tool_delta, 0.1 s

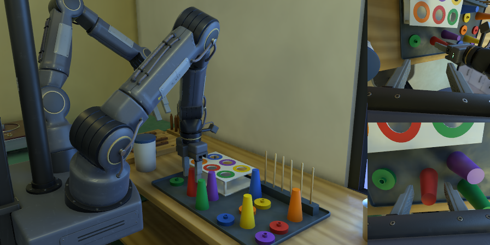R 9 508 1129, 0 100 0, 58 0 -81, 53. L -88 340 1293, 33 83 -45, 49 -56 -67, 63. Base. Camera 1380, -1 28 96, 100 4 0

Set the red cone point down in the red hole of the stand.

R500501500500500500473 L500500500 B500500500
